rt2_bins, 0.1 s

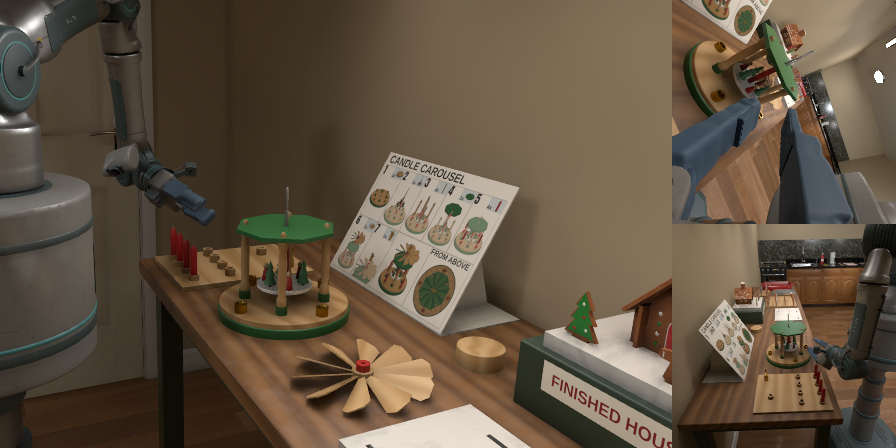R 428 73 165, 7 -98 -16, -64 -17 75, 29. Base. Camera -234 -1080 481, 64 72 -25, 75 -66 5

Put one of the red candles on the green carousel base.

0 128 130 127 134 109 118 173 128 128 128
